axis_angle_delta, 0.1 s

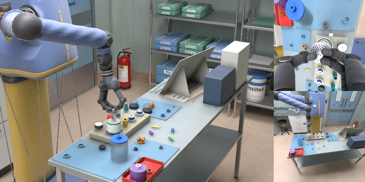R 668 -215 132, 21 -5 -98, -98 -1 -21, 9, tips 0 -18 159, 15 14 160, -15 13 159. Base. Camera 1766 -1876 1052, -46 80 -38, 87 50 0

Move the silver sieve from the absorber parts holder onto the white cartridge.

position: 0.1 0.0 -0.2; rotation: -0.21 -0.97 0.11 0.1; gripper: 0.0; thumb: 0.0 0.5 -0.3; index: 0.0 -0.4 -0.2; middle: 0.0 -0.4 -0.1
base: 0.0 0.0 0.0
